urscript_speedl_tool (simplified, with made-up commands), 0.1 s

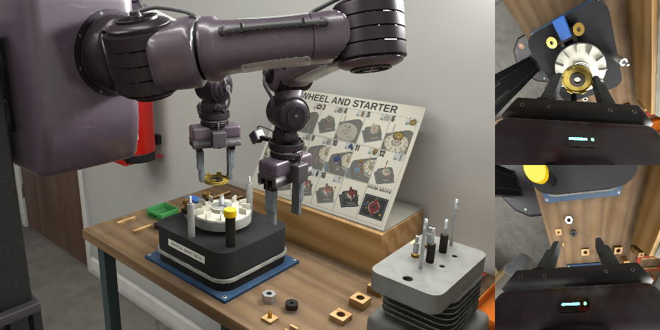R 75 401 943, -1 100 0, 70 0 71, 66. L -74 378 1115, 0 100 0, 95 0 30, 57. Base. Camera 598, 0 30 95, 100 0 0

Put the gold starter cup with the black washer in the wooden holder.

right: speedl(in_tool([0.052, 0.002, -0.038, 0.00, 0.00, 0.00]), a=5)
right: rq_move(101)
left: speedl(in_tool([0.163, -0.140, -0.045, -0.01, 0.03, -0.25]), a=5)
left: rq_move(143)
set_base([0.000, 0.000, 0.00])
